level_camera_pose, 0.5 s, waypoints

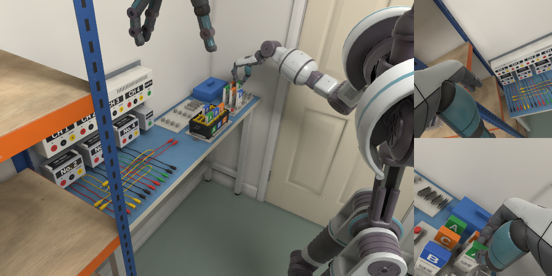R 209 722 1567, -10 99 9, -86 -13 50, 11, tips 21 41 153, 29 72 155, 6 73 154. L -54 199 617, 0 100 0, 96 0 -28, 119, tips 21 14 152, 30 -130 154, 6 -130 154. Base. Camera 1651, 2 58 81, 100 -4 0
R552680642490599509414487550011t500500500i500500500m500500500 L487550404500600500596500472119t500500500i500500500m500500500 B500500500

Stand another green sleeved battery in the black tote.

R549654637490599509414487550000t502521493i500486495m500494497
